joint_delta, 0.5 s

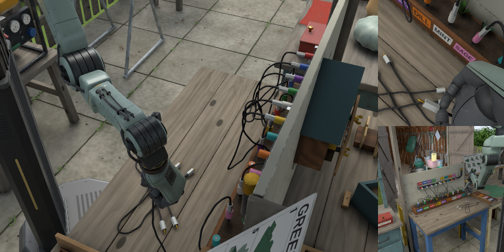R joints 73 32 68 9 -103 -35, 268 -506 136, -38 42 -82, 72 -42 -55, 0, tips 22 49 128, 24 69 130, 8 53 85, -13 49 75. Torso joints 822. Base. Camera 163 -1175 980, 21 70 -68, 96 -29 0

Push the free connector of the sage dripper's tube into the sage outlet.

R423528542338497899500t500502499i500497498m500500500r500501499 B500500500
